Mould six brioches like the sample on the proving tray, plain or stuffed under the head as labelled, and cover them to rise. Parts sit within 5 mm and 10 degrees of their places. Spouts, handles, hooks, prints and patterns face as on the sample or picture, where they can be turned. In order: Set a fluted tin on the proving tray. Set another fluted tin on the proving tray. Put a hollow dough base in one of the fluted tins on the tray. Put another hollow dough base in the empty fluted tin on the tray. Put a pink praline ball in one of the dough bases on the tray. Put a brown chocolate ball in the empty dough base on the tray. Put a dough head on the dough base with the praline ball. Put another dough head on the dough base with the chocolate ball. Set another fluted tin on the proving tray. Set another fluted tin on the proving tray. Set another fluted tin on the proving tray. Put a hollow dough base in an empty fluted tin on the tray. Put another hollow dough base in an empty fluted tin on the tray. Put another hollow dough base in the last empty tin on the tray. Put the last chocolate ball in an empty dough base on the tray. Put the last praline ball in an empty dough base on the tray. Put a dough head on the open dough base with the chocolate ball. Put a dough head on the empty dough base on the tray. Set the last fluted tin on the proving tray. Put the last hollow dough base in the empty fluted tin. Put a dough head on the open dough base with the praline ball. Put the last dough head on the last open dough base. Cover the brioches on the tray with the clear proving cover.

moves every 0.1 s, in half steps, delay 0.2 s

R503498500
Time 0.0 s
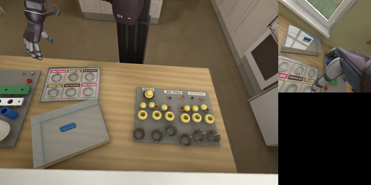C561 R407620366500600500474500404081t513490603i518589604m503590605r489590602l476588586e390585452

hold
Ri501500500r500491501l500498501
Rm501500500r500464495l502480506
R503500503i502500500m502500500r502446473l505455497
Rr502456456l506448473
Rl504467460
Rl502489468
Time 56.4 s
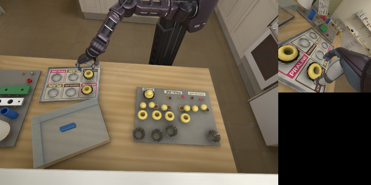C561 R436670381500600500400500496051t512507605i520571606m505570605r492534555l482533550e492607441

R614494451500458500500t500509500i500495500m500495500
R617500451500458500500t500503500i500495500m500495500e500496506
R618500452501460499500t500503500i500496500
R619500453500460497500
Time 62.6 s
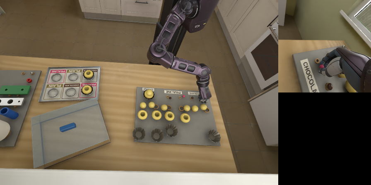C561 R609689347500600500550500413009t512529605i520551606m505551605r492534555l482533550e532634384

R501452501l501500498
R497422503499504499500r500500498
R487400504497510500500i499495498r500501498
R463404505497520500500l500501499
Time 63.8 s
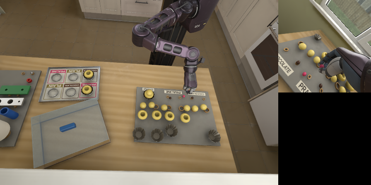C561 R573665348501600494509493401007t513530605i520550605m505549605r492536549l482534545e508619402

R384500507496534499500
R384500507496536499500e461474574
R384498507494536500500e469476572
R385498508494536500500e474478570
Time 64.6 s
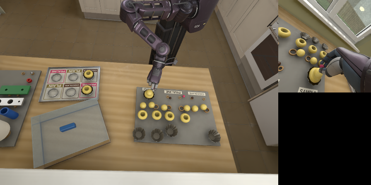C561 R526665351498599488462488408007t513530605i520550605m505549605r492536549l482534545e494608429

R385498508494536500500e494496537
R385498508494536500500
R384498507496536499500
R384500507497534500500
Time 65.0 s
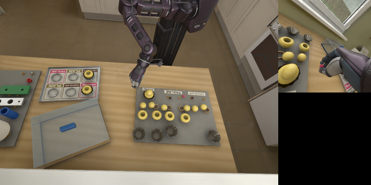C561 R503665352496599485440485421007t513530605i520550605m505549605r492536549l482534545e493606438

R385500506496536501500
R387498507494536500500e499506504
R385498508494536500500e499510499
R387498507494534500500e500510492
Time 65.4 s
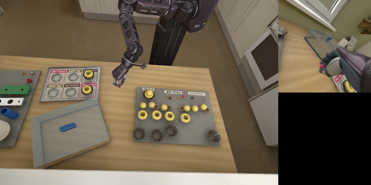C561 R479666353493598484423484438007t513530605i520550605m505549605r492536549l482534545e493605440

R387500507494536500500e502510479
R387500507496536501500e503512472
R387500507497536500500e505516462
R394510506497530500500e506524455
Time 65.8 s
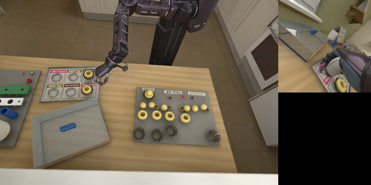C561 R456666355490598482410483459007t513530605i520550605m505549605r492536549l482534545e493607437

R408524506497522500500
R436532503499512501500
R470536501499506501500
R496530499
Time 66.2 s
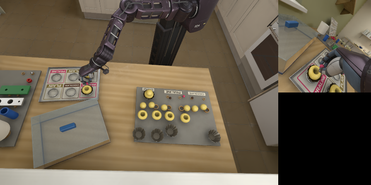C561 R437670356488598483405484474007t513530605i520550605m505549605r492536549l482534545e494611429

R504516499
hold
hold
hold
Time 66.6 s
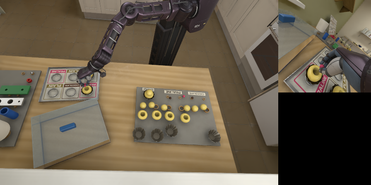C561 R436674356487598482405483475007t513530605i520550605m505549605r492536549l482534545e495612427

hold
hold
R506500500
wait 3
R503512500
R501526501
R501530501
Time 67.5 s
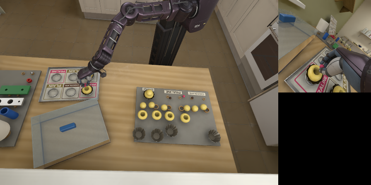C561 R436674356487598482405483475007t513530605i520550605m505549605r492536549l482534545e495613427

R503524500
R503512500
hold
hold
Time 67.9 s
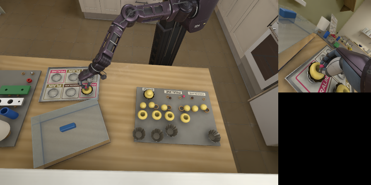C561 R436680356487598482405483475007t513530605i520550605m505549605r492536549l482534545e495614424

hold
Rt501504499i500497499m500499500
Rt500501500i500499500m500499500
Rt500498500i500502500m500502500
R504494501t500496500i500504500m500504500
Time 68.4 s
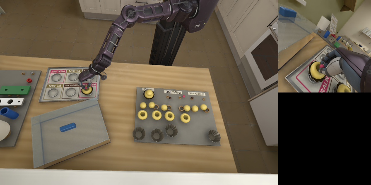C561 R436680356487598482405483475008t513530605i520551605m505550605r492536549l482534545e495614424

R504470501t500489500i500510500m500511500r500500501l500500501
R508442500500498500500r500500503l500499503
R537430498503488500500t500493500i500505500m500506500r500498505
R571436495504478501500m500501500l500499503e489474552
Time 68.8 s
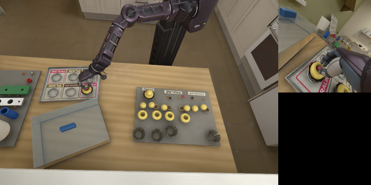C561 R436676356487598482405483475022t512523605i520557606m505557605r492535549l482534545e495612427

R598458494506472500500e491480551
R610478493506472500500t500500499r500500502e494486540
R616494490506470500500l501500501
R620500489507470499500
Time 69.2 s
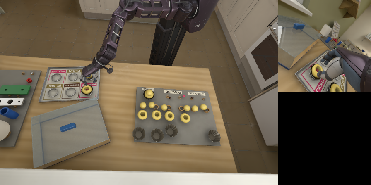C561 R450666355489598484409484461029t512519605i520560606m505560605r492534554l482533549e493608436

R620502492506470497500l500500501
R622502490506470497500l500500501
R619500490507470499500e500502497
R619502490507470499500
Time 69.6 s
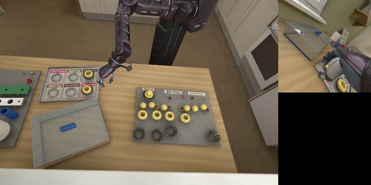C561 R473665353492599485419485443029t512519604i520560606m505560605r492534555l482533549e493605439

R620500489507470499500
R619500490507470499500
R619500490507470499500
R620500492506470497500e506516463
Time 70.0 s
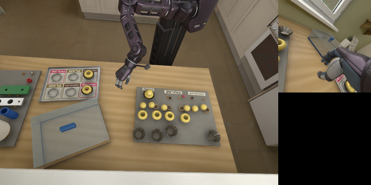C561 R496665352495599489432488428029t512519604i520560606m505560605r492534555l482533550e493606436

R619500490506470497500
R617500492506470500500
R617500492506470500500
R619500490506470500500
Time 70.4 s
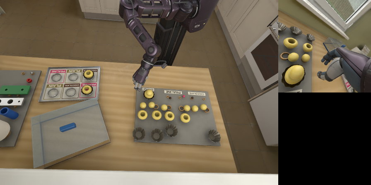C561 R516665350498600491446492416029t512519604i520560606m505560605r492534555l482533550e494608430

R619500490507470499500
R617502492507470499500
R615512492507472499500
R609526491506472500500
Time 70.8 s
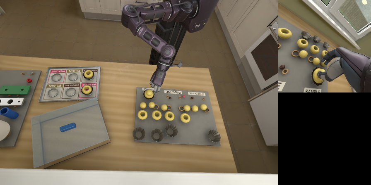C561 R542666348499600496466496406029t512519604i520560606m505560605r492534555l482533550e500613415

R578550494504476499500
R545570498503480500500
R517568500
R504550501
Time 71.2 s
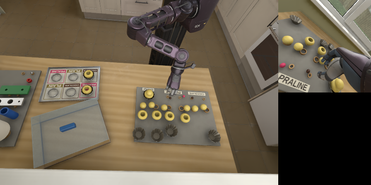C561 R560673347500600500484500401029t512519604i520560606m505560605r492534555l482533550e506619404

R501526501
R501510501
hold
hold
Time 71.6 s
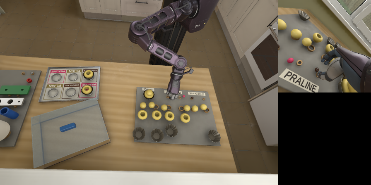C561 R561681347499600500487500401029t512519604i520560606m505560605r492534555l482533550e507620403

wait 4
R500498503
hold
R501500501
hold
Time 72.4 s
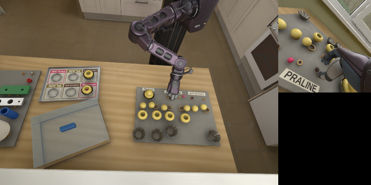C561 R561681347499600500486500401029t512519604i520560606m505560605r492534555l482533550e507620403

hold
R501516501
R501532501
R501540501
R503534500
R501520501
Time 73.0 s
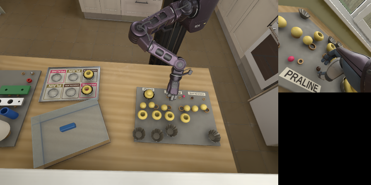C561 R561684347499600500486500401029t512519604i520560606m505560605r492534555l482533550e507621403

hold
R501500501
hold
hold
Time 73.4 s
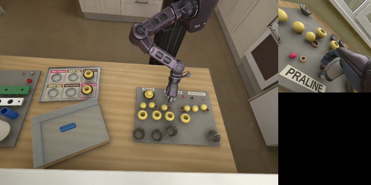C561 R561689347499600500486500401029t512519604i520560606m505560605r492534555l482533550e508622402

Rt500504501i500494500m500495500
hold
Ri500493500m500495500
Rt500505500i500493500m500495500
Rt500506500i500494500m500495500
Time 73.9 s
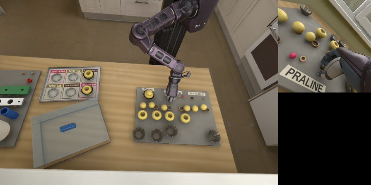C561 R561689347499600500486500401021t512522605i520555606m505556605r492534555l482533550e508622402

Rt500506500i499495500m500495500
Rt500506500m500496500
Rt500504499i499497499m500498499
Rt501507497i499495498m500497498r500500498l500500498
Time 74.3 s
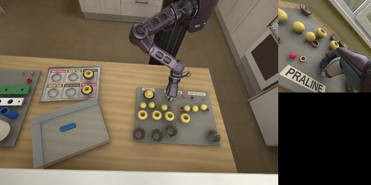C561 R561689347499600500486500401010t512527605i520549606m505550606r492534555l482533550e508622402

hold
R501482501t501509498i500494499m500495499r500500497
R501452501t500507498i500496499m500497499l501500498
R494422503500504500500t500507499r500500498
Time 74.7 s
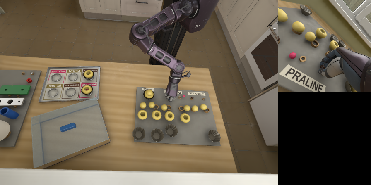C561 R561688347499600500486500401009t513527604i520548606m505550605r492534553l482533548e508622402

R482402507500514500500
R456410515500524500500m500496499r499501499l500501499
R425438523500530500500t501508498
R398466530500536500500i499496499r500501499l500501499e458466572
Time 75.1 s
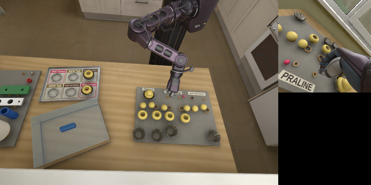C561 R557672348500600500478500402008t512527605i520547606m506550605r492534551l483533547e504617406

R388486534500538500500r500501499e462470579
R385498537501538499500m499496498l500500499e468474579
R386500535500538500500t501507498i499497499e476462573
R385500534500538500500t501506498e482458570
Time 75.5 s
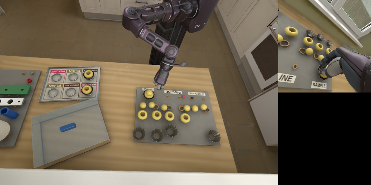C561 R536668354500600500455500411008t512527605i520547606m506550606r492535550l482534546e497611421

R386500533501536501500m500497499r500499501l500500501
R386498533501536501500
R386498533500538503500t502509498i499496499m500496499
R385500534499538501500m500496498r500500499l500500499
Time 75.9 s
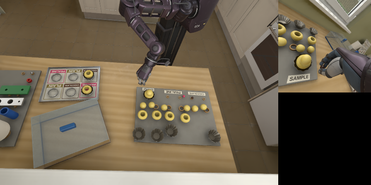C561 R513668361501600500434500425008t512527605i520547606m505549606r492535551l482534546e494603434

R388500534500538500500e497488542
R388498534500538500500t501508498r500501498e498494533
R388498534501538501500t500507498r500501499e498496527
R386500533501536501500m500497499e500496517
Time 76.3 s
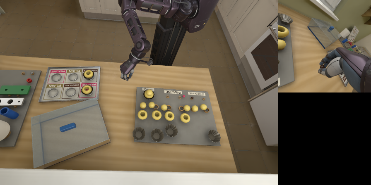C561 R490668367501600500417501445008t513527605i520547606m505549605r492535550l482534545e493600443

R386500533501536501500t500506499i499497499r500500501l501500501e500498511
R386498533499538501500e499506504
R389498533499538501500r500499502
R386498533501538501500t501505498m500498499l500500501
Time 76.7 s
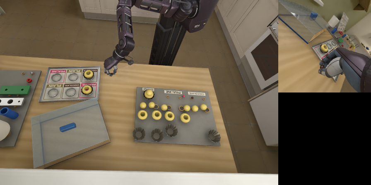C561 R467668374501600500406501467009t513527605i520547606m506549606r492535550l482534546e493600446

R386500533501538501500i500498499
R392504530500534503500t500504499r500500501l500499501
R402510528500528503500t500505499r500500502l500499501
R426520522501518501500t501509498i499496499m499496499r500500501
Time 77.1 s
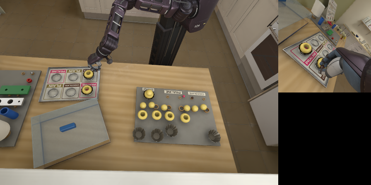C561 R444668380501600500400501492009t513527605i520547606m506549606r492534552l482534547e493602442

R460532511t501510497m499496498r500500499l500501499e499532473
R489530503r500500498
R501516499500500503500t501508498r500500498l501501498
Rt500507498r500501498
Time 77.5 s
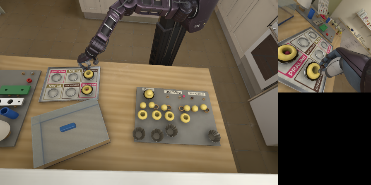C561 R433673383501600500400501500008t513528605i520547606m505549605r492534552l482534546e493607438

Ri499495498
hold
hold
Rt501508498
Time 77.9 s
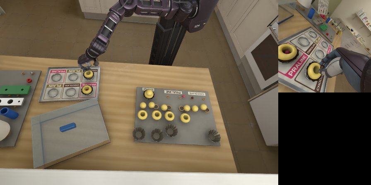C561 R434674383500600500400500500008t512528605i520547606m505549605r492535550l482534545e493607438

Rl500500499
R506500500
Rr499500499
hold
hold
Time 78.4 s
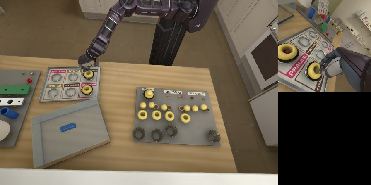C561 R434674383500600500400500500008t512528605i521546606m505549605r491535549l482534544e493607438

R500512497i499497499
R499526496t501506498m500497499l500500501
R500530494r500500501
R503524497
R503512500t501507498
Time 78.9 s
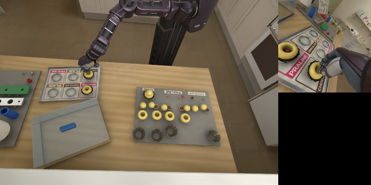C561 R433678382500600500400500500008t513527605i520547606m505549605r491535549l482534545e493609435

hold
hold
Rt500505499i499498499
Rt500502500i500499500m500499500
Rt500499500i500501500m500501500
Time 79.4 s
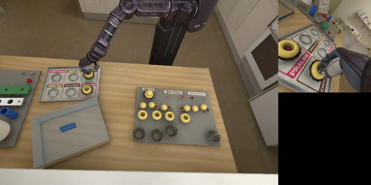C561 R433680383500600500400500500008t513527605i520547606m505549605r491535550l482534545e493609435

R503494500t500497500i500503500m500503500
R506468500t500495500i500505500m500505500
R513442496500498500500t500484499i500520499m500517499r500500502l500499502
R541436482497488500500t500483500i499518500m500519500e498474530
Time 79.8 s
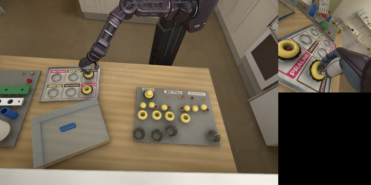C561 R433679382500600500400500500012t512525605i520549606m505551606r491535550l482534545e493609435

R575448466496476499500t500487500i499517500m500514500r500500503l501499503e498476533
R600468453496470499500i500508500l501499502e500480525
R607486449497470500500l501499502e501488513
R611496448497470500500r500500501
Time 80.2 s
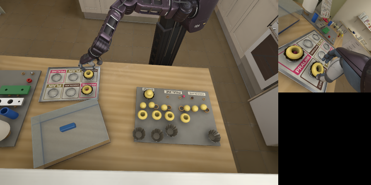C561 R440669379500600499400500492046t512510605i520567606m505569605r491535552l482533547e493604440

R611500450496470499500r500500501l500500501
R614500453496470499500
R614500453496470499500r500499501
R612500455496470499500e500510480
